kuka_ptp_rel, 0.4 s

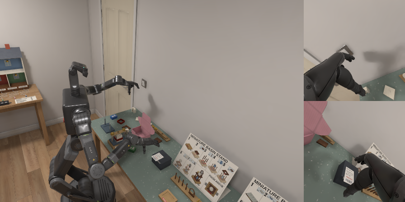R joints 7 40 -8 118 23 -60 16, 485 -299 152, 34 -5 -94, 93 16 33, 96, tips 15 -12 123, 21 106 124, 4 106 125, -13 107 122, -28 104 102. L joints 51 52 -31 115 28 -89 54, 538 335 352, 36 7 -93, -87 -33 -37, 96, tips 15 12 123, 24 -105 124, 6 -106 125, -10 -40 66, -22 -39 60. Torso joints 389. Base. Camera -4 -1302 1167, 37 80 -47, 92 -38 8

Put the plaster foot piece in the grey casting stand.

R: PTP_REL {A1 0.05, A2 -0.02, A3 -0.04, A4 -0.04, A5 -0.01, A6 -0.02, A7 -0.01}
L: PTP_REL {A1 -4.05, A2 0.75, A3 -1.11, A4 -2.86, A5 2.13, A6 7.76, A7 -5.17}
L: GRIP(82.6)
L: SET_thumb({thumb_x 0.2, thumb_y -11.8, thumb_z 0.9})
L: SET_index({index_x 0.4, index_y 14.6, index_z 1.2})
L: SET_middle({middle_x -0.1, middle_y 12.1, middle_z 0.0})
